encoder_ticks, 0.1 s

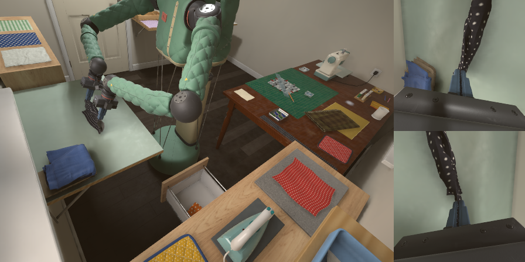R joints 53 38 -84 119 31 -84 -9, 649 -59 893, 43 0 -90, 90 1 43, 2. L joints 69 46 -102 122 35 -73 -1, 647 138 894, 43 1 -90, -90 -1 -43, 2. Torso joints 835. Base. Camera 837 1038 1663, -53 -50 -69, -78 61 16
2651,2479,1090,3400,2396,1091,1943,2,2829,2567,882,3431,2446,1213,2039,2,835,0,0,2048

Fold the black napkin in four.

2633,2484,1076,3417,2334,1094,1966,3,2808,2571,873,3449,2375,1204,2070,3,835,0,0,2048
